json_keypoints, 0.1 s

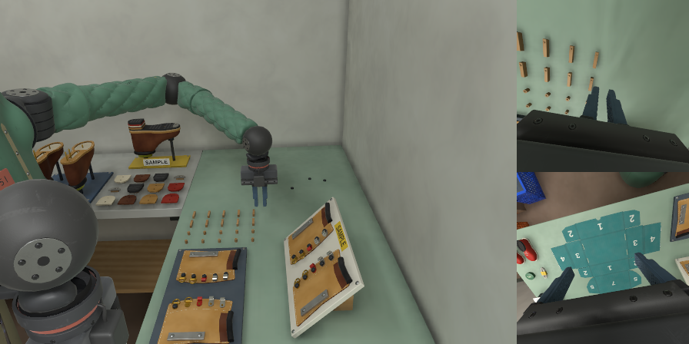R 548 -540 323, 0 0 -100, 0 100 0, 110. L 701 308 70, 0 0 -100, 100 0 0, 16. Base. Camera 734 -809 707, -3 90 -43, 100 1 -4
{"right": {"points": [548.0, -540.7, 443.2, 547.8, -605.5, 323.1, 547.8, -475.5, 323.3]}, "left": {"points": [700.8, 308.0, 190.4, 718.8, 307.6, 70.5, 683.2, 307.5, 70.4]}, "base": [0.0, 0.0, 0.000]}

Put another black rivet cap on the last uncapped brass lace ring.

{"right": {"points": [548.1, -540.7, 443.2, 547.7, -605.5, 323.1, 547.7, -475.5, 323.3]}, "left": {"points": [731.8, 368.4, 190.3, 750.3, 368.6, 70.4, 714.7, 368.6, 70.2]}}
